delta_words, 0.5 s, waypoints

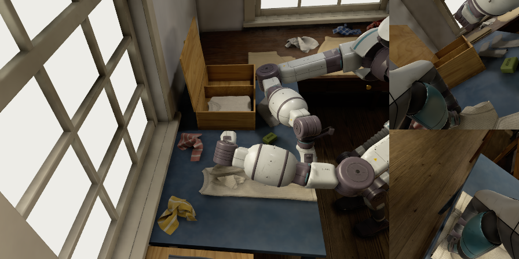R 365 1127 891, 6 94 34, -12 34 -93, 0, tips 19 49 153, 27 61 154, 6 60 154. L 43 1049 990, 1 95 31, -3 31 -95, 0, tips 18 -45 153, 27 -60 154, 6 -62 154. Base. Camera 1156, -8 67 74, 99 11 0

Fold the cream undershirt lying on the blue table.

R right 0t505527489i502483492m501491495 L left 6 down 6 near 45 tipaway 7 ccw 5t506471489i502516493m500508496 B500500500
